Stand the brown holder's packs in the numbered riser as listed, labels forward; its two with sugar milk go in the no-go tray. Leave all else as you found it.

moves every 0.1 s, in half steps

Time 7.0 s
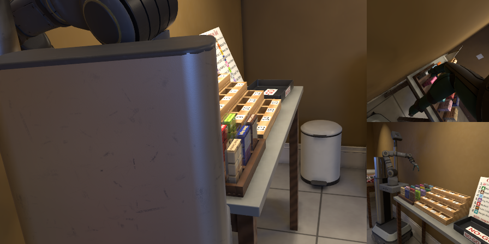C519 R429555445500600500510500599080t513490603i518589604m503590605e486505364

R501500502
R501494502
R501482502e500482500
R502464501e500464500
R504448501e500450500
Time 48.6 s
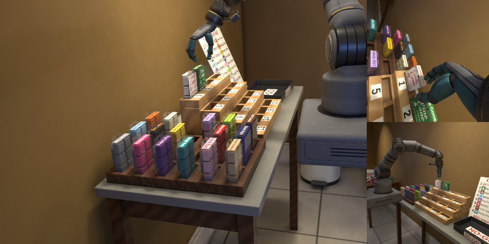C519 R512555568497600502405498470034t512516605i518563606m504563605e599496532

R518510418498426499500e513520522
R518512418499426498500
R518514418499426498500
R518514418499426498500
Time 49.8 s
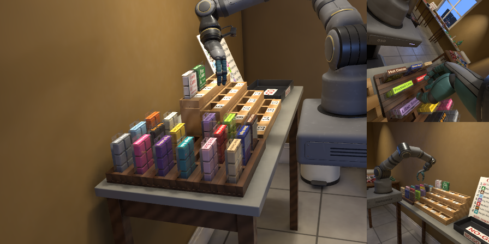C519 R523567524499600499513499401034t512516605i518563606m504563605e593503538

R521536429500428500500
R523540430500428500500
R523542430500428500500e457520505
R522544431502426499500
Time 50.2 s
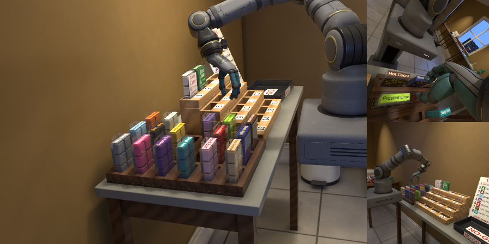C519 R527574511500600499556500417034t512516605i518563606m504563605e586506539

R522542433502428499500
R521540437500428500500
R519536443500434500500
R515526459500444500500
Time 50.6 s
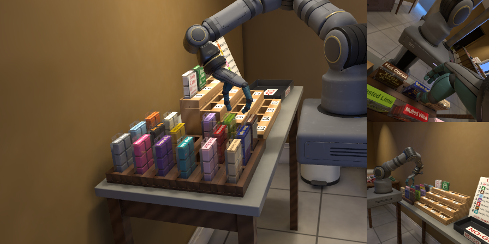C519 R531581500500600500586500449034t512516605i518563606m504563605e577509538

R509516475500456500500
R503506490500474500500
R501502498500488500500
hold
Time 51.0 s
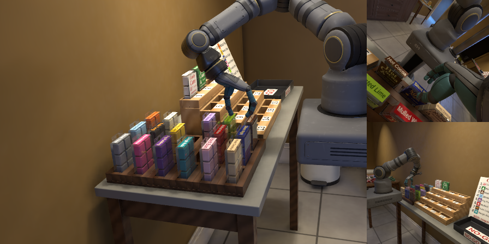C519 R532583498500600500593500463034t512516605i518563606m504563605e573510536

hold
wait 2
B499496500
B497483500
B494468500
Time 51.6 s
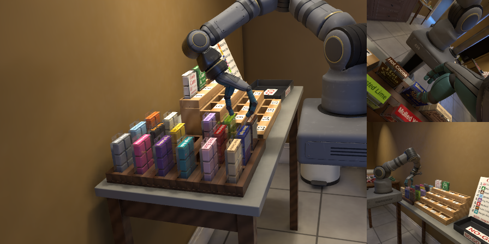C519 R533583500500600501593500463034t512516605i518563606m504563605e574510539

B492459499
B492460499
B495470500
B498486500
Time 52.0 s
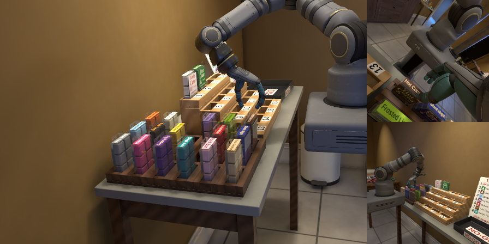C519 R542583515500600500593500463034t512516605i518563606m504563605e582510553

hold
hold
hold
hold
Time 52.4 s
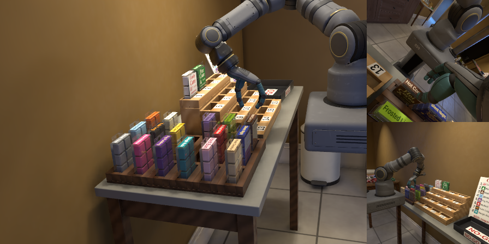C519 R542583515500600500593500463034t512516605i518563606m504563605e583510553

hold
hold
R500518500
R502538501
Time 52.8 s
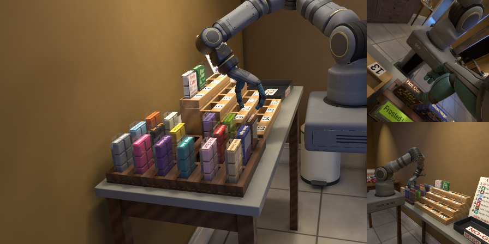C519 R542585515500600500593500463034t512516605i518563606m504563605e582510553

R502556501
R500562500
R499558502
R499546502
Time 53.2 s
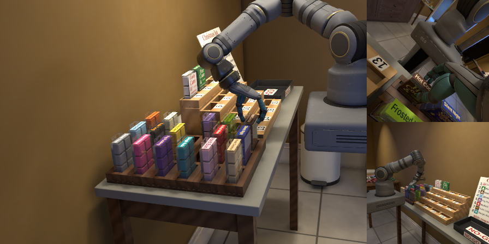C519 R542595515500600500593500463034t512516605i518563606m504563605e579515554

R500528500
hold
hold
hold
Rt500504500i500495500m500497500
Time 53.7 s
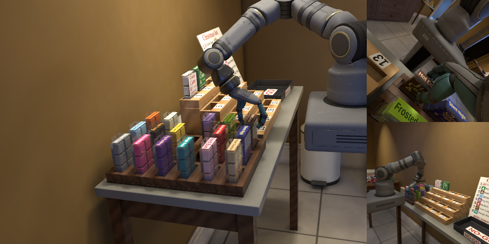C519 R542598515500600500593500463034t512516605i518563606m504563605e578516555

Rt500509500i500490500m500492500
Rt500512500i500490500m500488500
Rt501505499i499496499m500498500
Rt501509498i499494498m500499499
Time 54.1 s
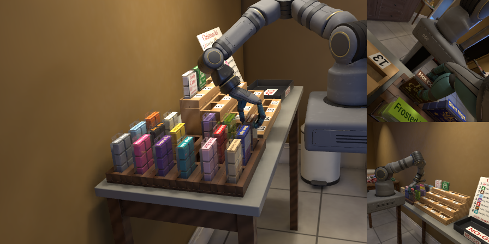C519 R542598515500600500593500463022t512521605i518556606m504556606e578516555

R499500502t502514496i499492497m500499498
R499496502i500491497m500497498
R499476502t501514496i500489497m500495498
R500454500500502500500
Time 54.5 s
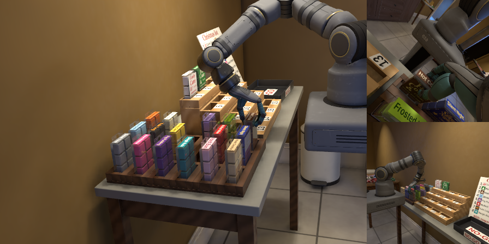C519 R542596515500600500593500463020t512523604i518555606m504556605e578516555

R502428501500514500500
R502410501498528499500i499490497
R499398502498542499500
R499396504497548497500e557460496
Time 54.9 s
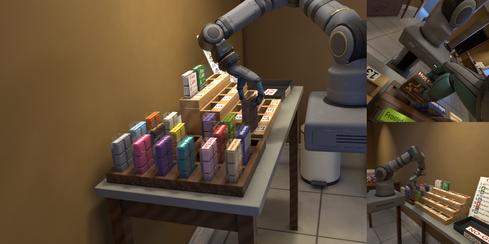C519 R542579515500600500584500446020t512523604i518555606m504556605e586508554

R498398508497554497500e561464498
R498404516496556499500e564466494
R498412532496560499500
R496424547496562499500
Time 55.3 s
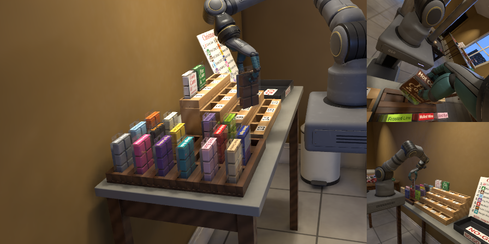C519 R541562519500600497560498420020t512523604i518555606m503556605e597502553

R496436563496564499500
R494446571496564499500
R493454581496564501500
R492462585496562501500
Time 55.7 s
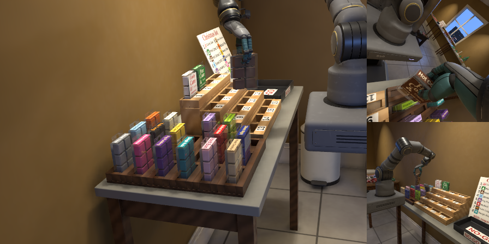C519 R540552532498600495523496403020t512523604i518555606m503556605e608498551

R493468589498562501500
R492472591498560501500
R492476593498560501500
R491480595498560501500
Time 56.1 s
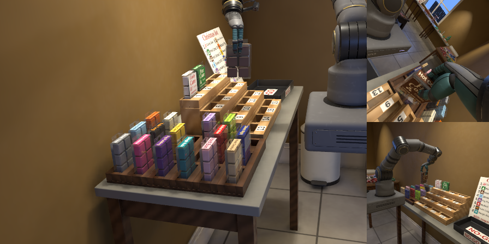C519 R539548548495600494485494401020t512523604i518555606m503556605e614498551

R491482595498558501500
R489482594499558502500
R489480594499558502500
R487480596499560502500
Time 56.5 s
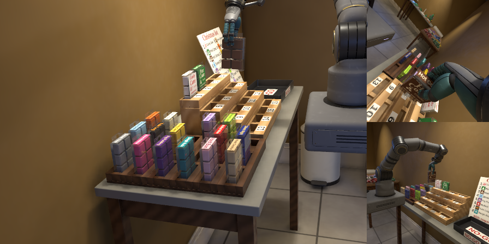C519 R537544566493600495451492413020t512523604i518555606m503556605e616498551

R485480595499558504500
R481478594501558504500
R478476591501558504500
R474474590501558502500
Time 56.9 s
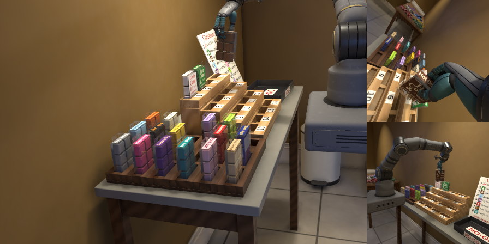C519 R533540583489599498423490437020t512523604i518555606m503556605e616499551

R469472587501558502500
R461470585501556502500
R452470578501556504500
R446476572503558505500
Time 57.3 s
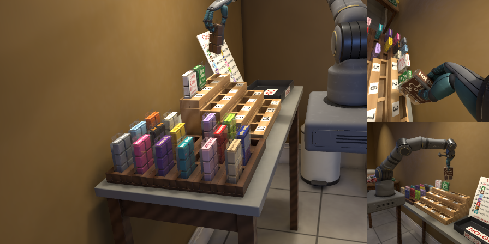C519 R526535598488599502406489468020t512523604i518555606m503556605e610500553

R447500558503560503500
R457526546503562503500
R470560527503562503500
R484582514503560503500
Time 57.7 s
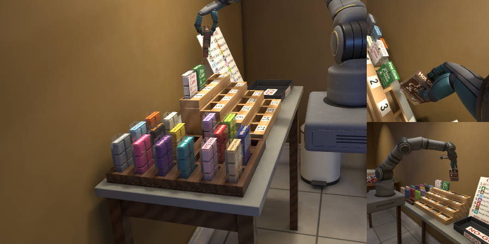C519 R519541607488599508401488506020t512523604i518555606m503556605e606497550

R493594504502554501500
R498592499502548501500
R499578496502536501500
R501558496502524501500t501514496m500496499
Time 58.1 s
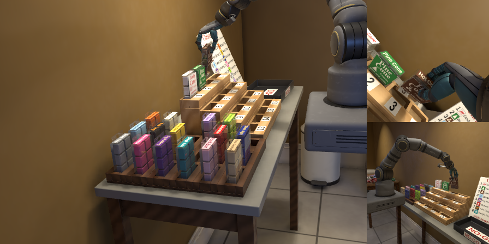C519 R518557607490599512407487533020t512523604i518555606m503556605e605493545

R501532498
hold
R500502500
hold
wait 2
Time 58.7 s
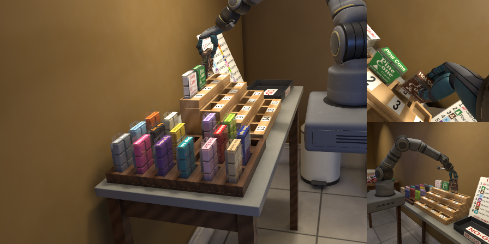C519 R518560607491599513408487536020t512523604i518555606m503556605e604493545

R501512502498504499500
R503524503498506499500
R504524499498506499500
R506514493
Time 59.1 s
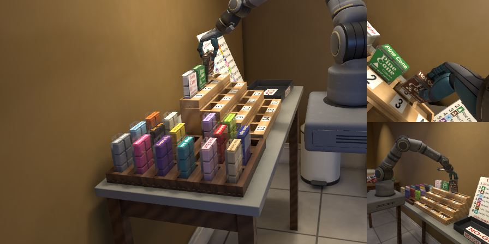C519 R519563607491599512409487538020t512523604i518555606m503556605e604493545

R504508493
R497508495498500499500
R493514504493500496500
R489520511488500491500
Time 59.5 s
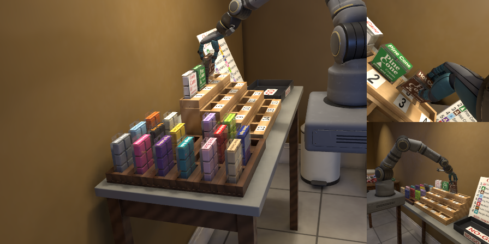C519 R519565606492599511409488539020t512523604i518555606m503556605e603494546

R489522518484500490500
R489524518482500489500
R492522514486500490500
R494518507491500494500
